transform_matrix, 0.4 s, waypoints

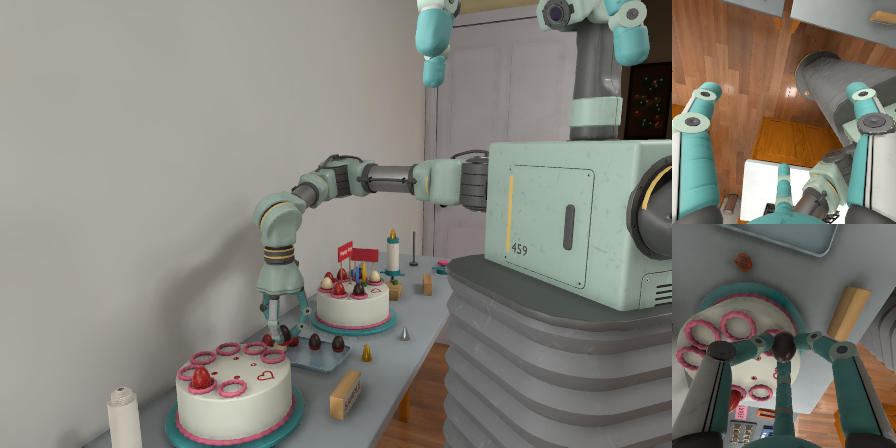R 438 -323 146, -1 0 -100, -52 85 1, 26, tips 0 -21 147, 18 11 146, -18 10 147. L 381 244 582, 0 0 -100, 0 -100 0, 142, tips 0 82 147, 71 -41 147, -71 -41 147. Base. Camera 580 512 522, -29 -94 -18, -95 30 -2
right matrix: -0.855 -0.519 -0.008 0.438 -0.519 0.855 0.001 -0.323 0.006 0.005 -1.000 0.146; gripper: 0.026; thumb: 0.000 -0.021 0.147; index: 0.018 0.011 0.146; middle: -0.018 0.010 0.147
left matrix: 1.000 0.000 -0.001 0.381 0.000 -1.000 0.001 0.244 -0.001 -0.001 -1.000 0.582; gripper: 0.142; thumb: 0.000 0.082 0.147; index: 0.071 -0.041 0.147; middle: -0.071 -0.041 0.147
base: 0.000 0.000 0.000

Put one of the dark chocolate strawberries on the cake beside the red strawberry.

right matrix: -0.875 -0.485 0.000 0.518 -0.485 0.875 0.001 -0.250 0.000 0.001 -1.000 0.161; gripper: 0.011; thumb: 0.000 -0.018 0.145; index: 0.013 0.007 0.144; middle: -0.012 0.006 0.144
left matrix: 1.000 0.000 -0.001 0.381 0.000 -1.000 0.001 0.245 -0.001 -0.001 -1.000 0.582
